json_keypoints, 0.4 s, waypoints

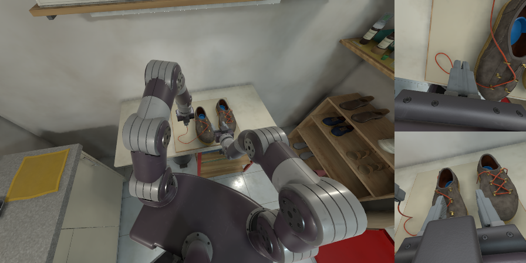R 490 76 1073, 79 49 -37, 53 -85 -1, 56. L 465 266 1040, 11 7 -99, 56 -83 0, 2. Base. Camera 8 25 1748, 50 18 -84, 34 -94 0
{"right": {"points": [394.8, 17.0, 1117.1, 469.7, 108.2, 1073.4, 509.5, 43.6, 1072.7]}, "left": {"points": [452.6, 258.0, 1159.5, 471.5, 256.6, 1040.5, 459.1, 275.1, 1040.4]}, "base": [0.0, 0.0, 0.000]}

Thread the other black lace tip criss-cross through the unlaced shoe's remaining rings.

{"right": {"points": [361.8, 48.2, 1101.5, 436.5, 139.4, 1057.3, 476.3, 74.8, 1056.5]}, "left": {"points": [456.9, 183.2, 1166.6, 474.3, 182.0, 1047.4, 463.1, 198.7, 1047.3]}, "base": [0.0, -0.3, -0.001]}
